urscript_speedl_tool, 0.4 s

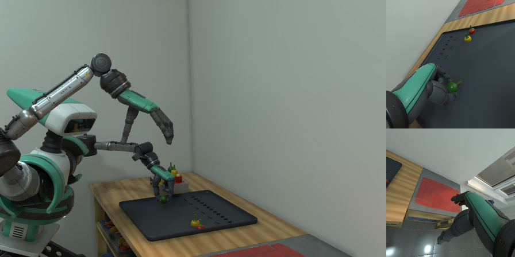R -128 187 1193, 0 100 0, 100 0 3, 96, tips 15 -12 123, 21 106 124, 4 106 125, -13 107 122, -28 104 102. L -136 531 1829, -6 99 -12, -93 -1 36, 15, tips 15 -26 124, 15 -67 125, 7 -44 69, -10 -41 61, -21 -40 55. Base. Camera 579, 0 13 99, 100 3 0

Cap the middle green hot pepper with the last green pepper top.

speedl(in_tool([0.000, 0.000, 0.000, 0.00, 0.00, 0.00]), a=5) # right
rq_move(0) # right
set_thumb([0.000, 0.000, 0.000]) # right
set_index([0.000, 0.000, 0.000]) # right
set_middle([0.000, 0.000, 0.000]) # right
set_ring([0.000, 0.000, 0.000]) # right
set_little([0.000, 0.000, 0.000]) # right
speedl(in_tool([-0.010, 0.000, 0.000, 0.00, 0.69, 0.04]), a=5) # left
rq_move(255) # left
set_thumb([0.000, 0.000, 0.000]) # left
set_index([0.000, 0.000, 0.000]) # left
set_middle([0.000, 0.000, 0.000]) # left
set_ring([0.000, 0.000, 0.000]) # left
set_little([0.000, 0.000, 0.000]) # left
set_base([0.000, 0.000, 0.000])
